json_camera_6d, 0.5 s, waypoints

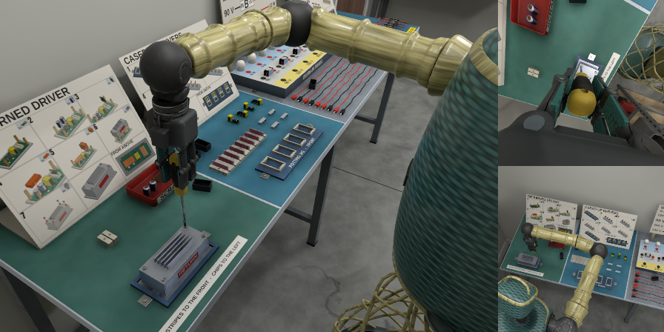R -146 14 799, -2 78 62, 90 29 -33, 31. Base. Camera 726, 3 -78 -62
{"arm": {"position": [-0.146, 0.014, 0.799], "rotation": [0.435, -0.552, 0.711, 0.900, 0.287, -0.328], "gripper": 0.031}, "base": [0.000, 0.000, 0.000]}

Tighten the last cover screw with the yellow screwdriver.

{"arm": {"position": [-0.146, 0.015, 0.801], "rotation": [0.996, -0.032, 0.080, 0.082, 0.621, -0.780], "gripper": 0.025}, "base": [0.000, 0.000, 0.000]}
